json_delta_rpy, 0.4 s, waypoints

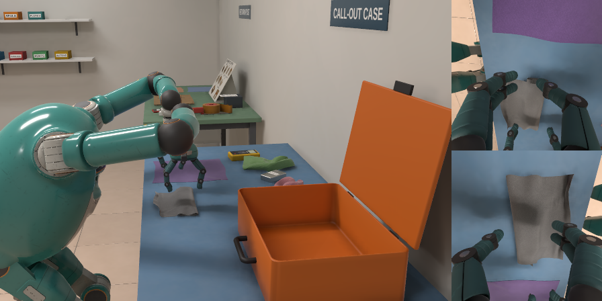R 429 -53 870, 0 -1 -100, -100 0 0, 79, tips 0 -48 146, 12 49 147, -12 48 147. L 401 109 889, 1 0 -100, 100 1 1, 30, tips 0 24 145, 12 -23 147, -12 -23 147. Base. Camera 346 -1591 1419, 13 95 -27, 99 -14 -1

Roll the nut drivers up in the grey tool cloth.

{"right": {"position": {"x": 0.7, "y": 20.9, "z": -22.3}, "rotation": {"roll": 0.1, "pitch": -0.3, "yaw": 0.0}, "grip": 0.62, "thumb": {"thumb_x": 0.0, "thumb_y": -1.2, "thumb_z": 0.0}, "index": {"index_x": 0.0, "index_y": -1.4, "index_z": 0.0}, "middle": {"middle_x": 0.0, "middle_y": -0.7, "middle_z": 0.0}}, "left": {"position": {"x": -0.1, "y": -0.2, "z": 0.1}, "thumb": {"thumb_x": 0.0, "thumb_y": 0.2, "thumb_z": 0.0}, "index": {"index_x": 0.0, "index_y": -0.1, "index_z": -0.1}, "middle": {"middle_x": 0.0, "middle_y": -0.1, "middle_z": -0.1}}, "base": {"forward": 0.0, "left": -0.1, "turn_left": 0.0}}
